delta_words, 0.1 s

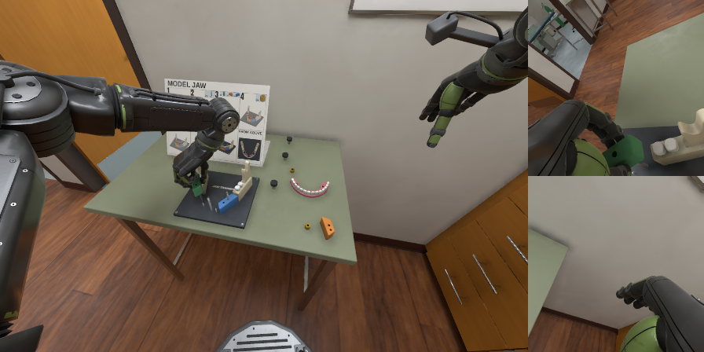R 352 199 352, 0 100 1, 46 -1 89, 96, tips 15 -12 123, 21 106 124, 4 106 125, -13 107 122, -28 104 102. L -203 393 381, -1 100 0, 94 1 34, 18, tips 14 -29 124, 24 -62 125, 7 -62 126, -10 -43 56, -22 -42 51. Base. Head -3 44. Camera 1355, 0 70 72, 100 0 0

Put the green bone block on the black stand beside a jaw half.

R right 0 tipaway 0 L down 6 close 15t502475492i498512496m498513494r500500500l501501501 B500500500
